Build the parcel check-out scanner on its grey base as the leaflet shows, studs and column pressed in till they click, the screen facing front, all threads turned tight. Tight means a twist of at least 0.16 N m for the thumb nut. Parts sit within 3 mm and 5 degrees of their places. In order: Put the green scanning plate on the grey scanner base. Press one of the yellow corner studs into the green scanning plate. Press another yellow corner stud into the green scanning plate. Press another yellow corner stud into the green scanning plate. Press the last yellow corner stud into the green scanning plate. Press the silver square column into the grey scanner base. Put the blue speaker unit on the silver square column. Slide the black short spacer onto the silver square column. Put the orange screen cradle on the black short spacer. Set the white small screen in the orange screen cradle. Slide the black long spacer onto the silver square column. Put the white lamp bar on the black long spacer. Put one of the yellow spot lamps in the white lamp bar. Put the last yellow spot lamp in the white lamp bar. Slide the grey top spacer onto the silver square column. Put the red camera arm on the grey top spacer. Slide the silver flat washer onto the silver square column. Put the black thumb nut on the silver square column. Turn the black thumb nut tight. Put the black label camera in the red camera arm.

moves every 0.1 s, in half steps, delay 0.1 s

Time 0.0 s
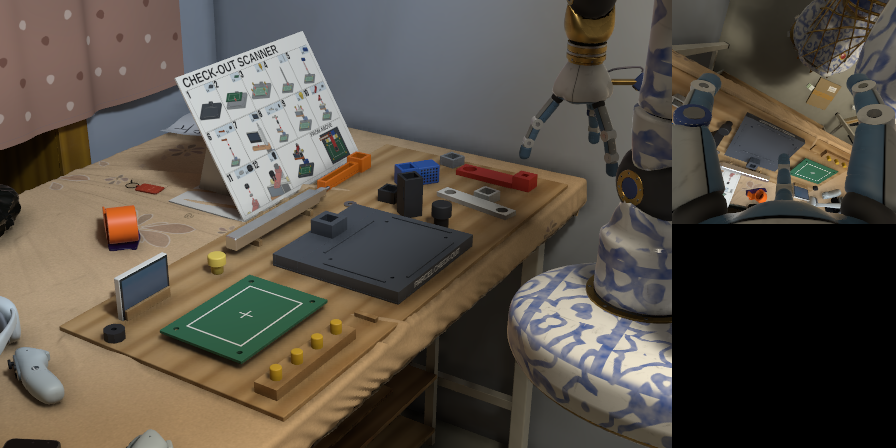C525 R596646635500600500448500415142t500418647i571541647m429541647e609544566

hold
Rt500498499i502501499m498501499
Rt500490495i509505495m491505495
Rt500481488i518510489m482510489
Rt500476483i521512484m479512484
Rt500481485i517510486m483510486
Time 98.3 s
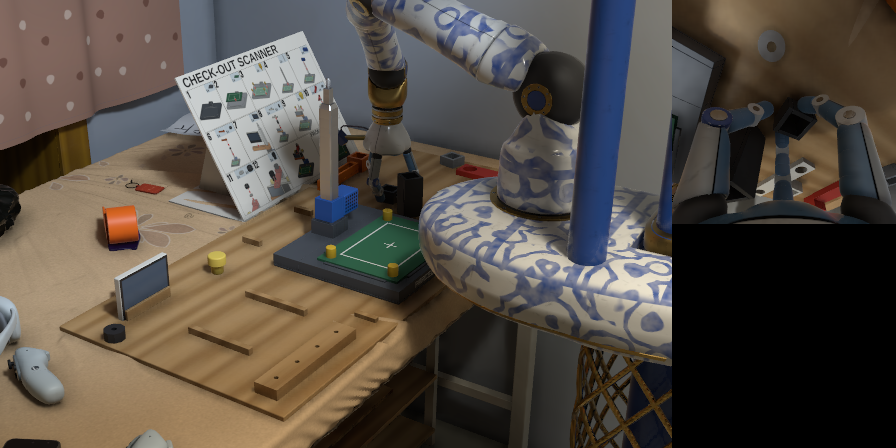C525 R525700719500600499553501585035t500478644i525512646m475511646e518585658

R499486498
R494462497
R486436496
R472410491e493454457
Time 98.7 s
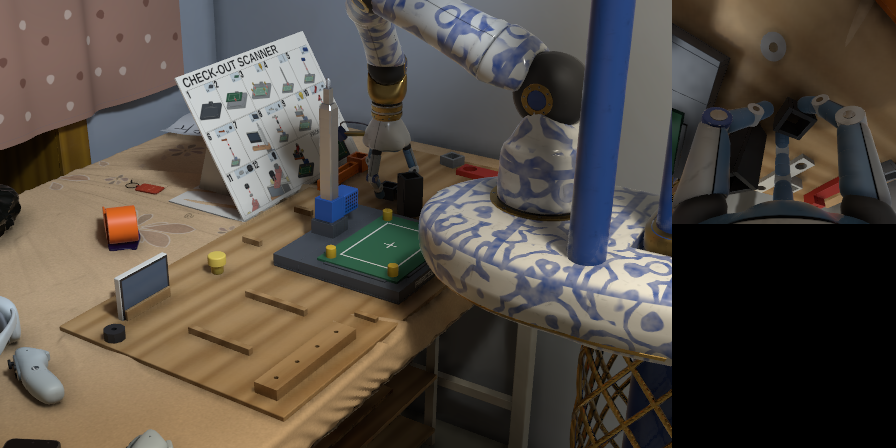C525 R525696719500600499553501585035t500478644i525512646m475511646e518582656

R456392484500502500500
R444382475
R441382470
R440384461499502498500
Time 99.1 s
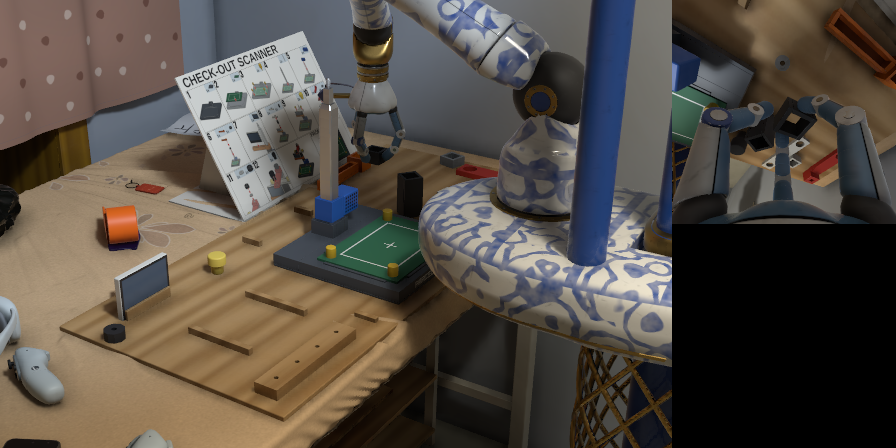C525 R516675716499600500553501585035t500478644i525512646m475511646e517571646

R440384454e501454432
R445386446e506456431
R451386441499502498500e513454432
R459388434e520450432
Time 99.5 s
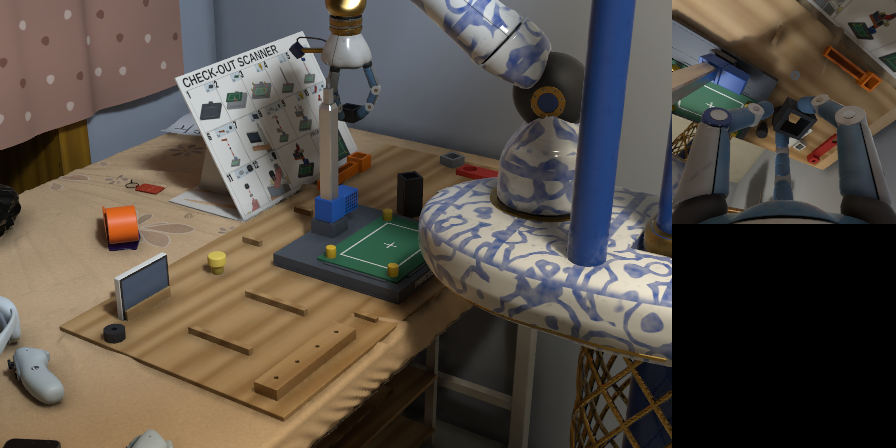C525 R504651707500600500554500584035t500478644i525512646m475511646e517560632

R464390428e527452431
R471394420499502498500
R480402412
R492420405
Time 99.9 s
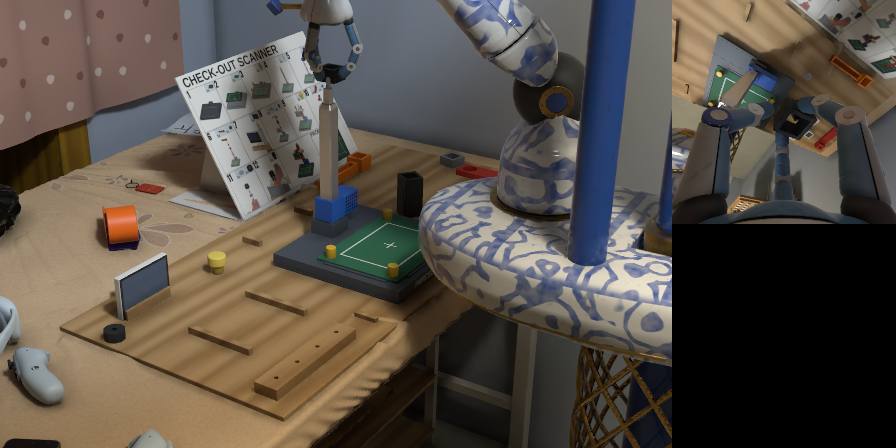C525 R496628693500600501555499584035t500478644i525512646m475511646e523550617

R500446405499500498500
R505482423
R505508446
R504516472
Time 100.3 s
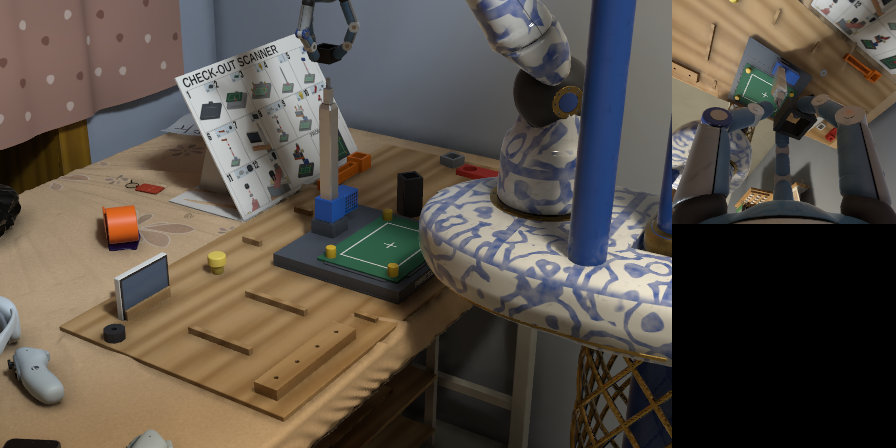C525 R496616674501600501555499583035t500478644i525512646m475511646e533541603

R501512490
hold
R500502500500500500500
hold
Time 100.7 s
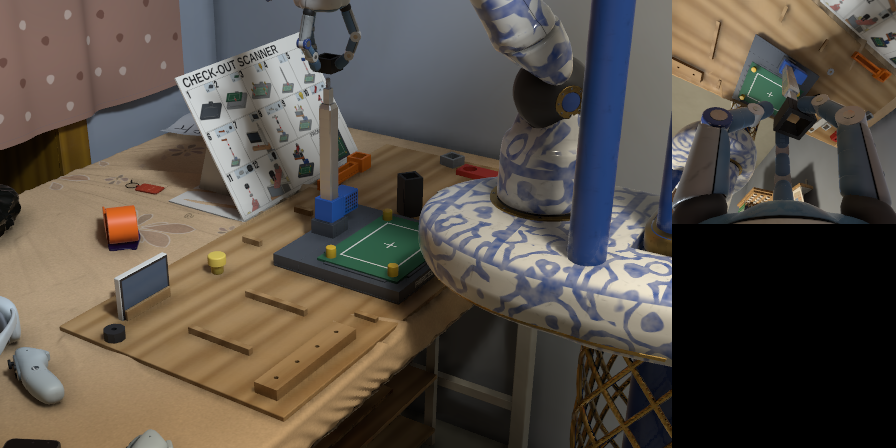C525 R496619671501600500555499583035t500478644i525512646m475511646e534540601

hold
R500500500
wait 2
R500502500
R500508500500502500500
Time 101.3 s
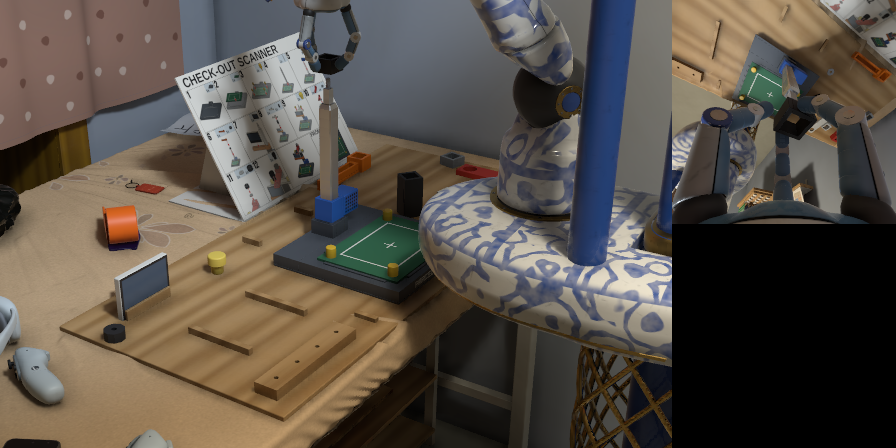C525 R496619671501600501555499583035t500478644i525512646m475511646e534540601

R501520502502504499500
R499532503502504499500
R498544501e479514496
R500552500e477516497
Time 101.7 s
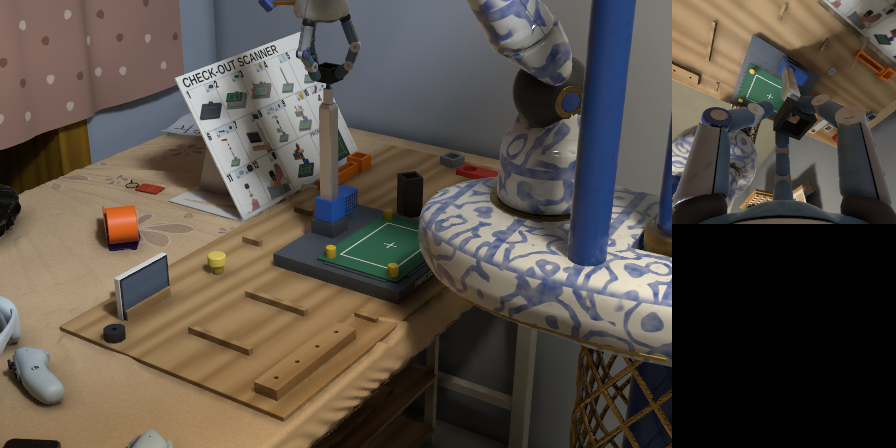C525 R496624671502600501557498582035t500478644i525512646m475511646e532541601

R502556499
R500556500503500501500
R500552500508500498500
R499548498515500491500
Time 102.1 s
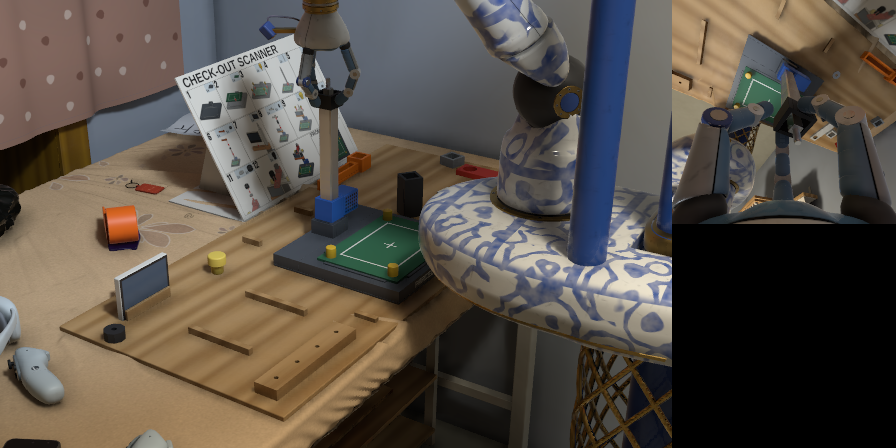C525 R496636671502600502557497582035t500478644i525512646m475511646e528545601

R498540497530500480500
R497534495542500473500
R496528493548500471500
R496530493548500471500
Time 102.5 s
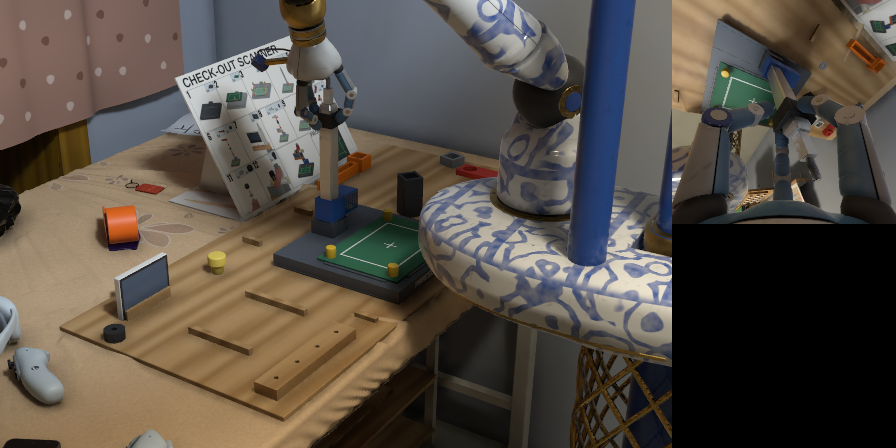C525 R496645671518595524555470578035t500478644i525511646m475511646e520553591

R497542495539500475500
R499554498525500483500
R498564501514500492500e471564478
R500568500e476550491
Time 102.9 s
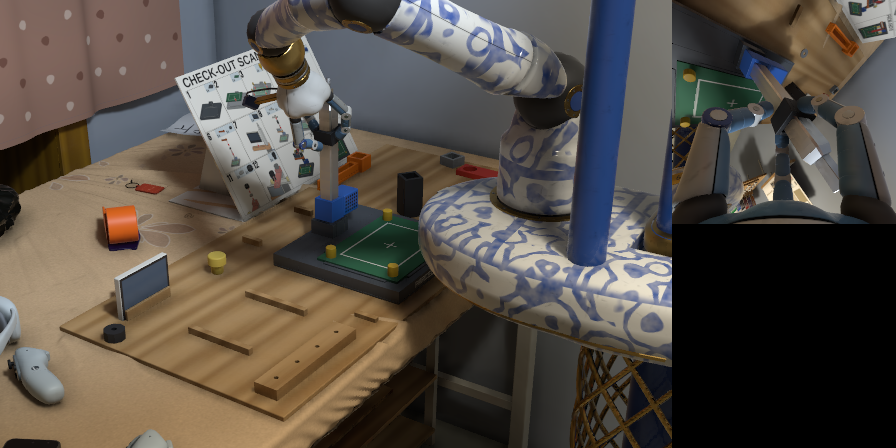C525 R496654671532583545548445568035t500478644i525511646m476511646e512570576

R500572500
R500570500
R500568500
R500566500
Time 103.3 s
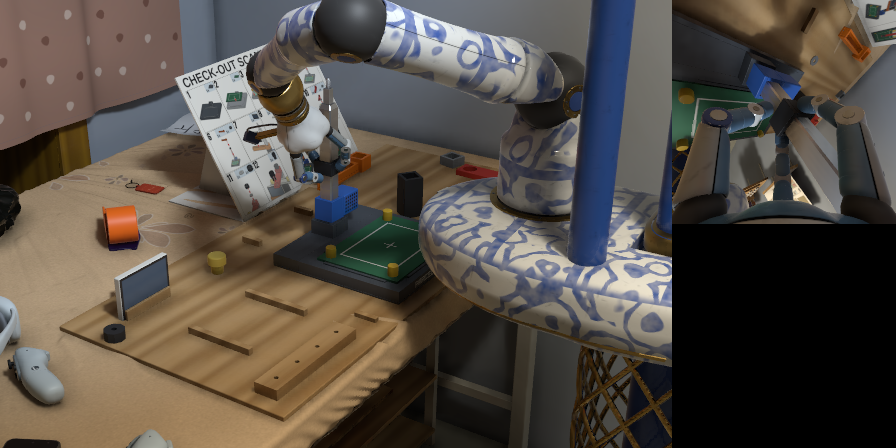C525 R496669671533582546548443567035t500478644i525511646m476511646e507580576

R500552500
R500538500
R500522500
R500510500
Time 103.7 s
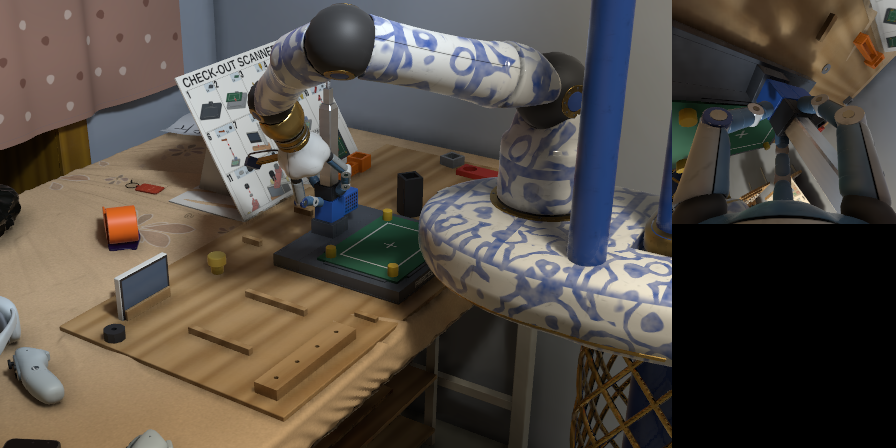C525 R497679671533582546548443567035t500478644i525511646m476511646e504586577

hold
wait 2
Rt500499500i493499498m507499498
Rt500494501i498502499m502502499
Rt500489502i503505500m496505501
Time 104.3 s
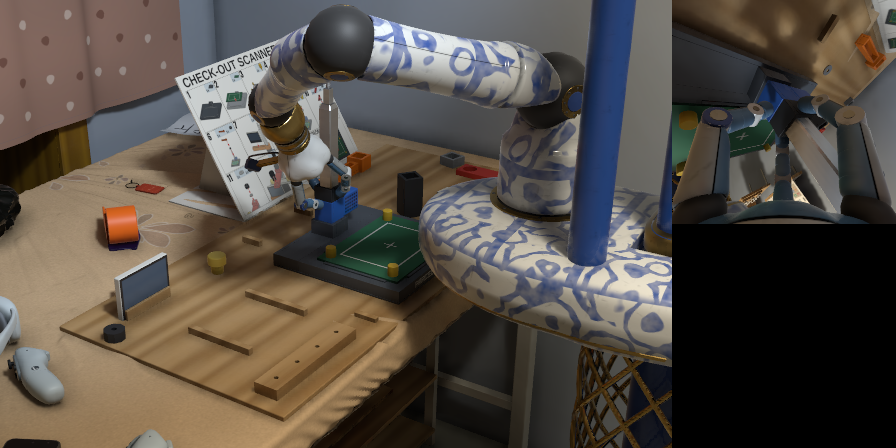C525 R497680671532583546548444567036t500477645i525512646m476511646e503586578

Rt500489502i505506501m494506501
Ri505505501m494505501
Rm497503500
Ri501501500m499501500
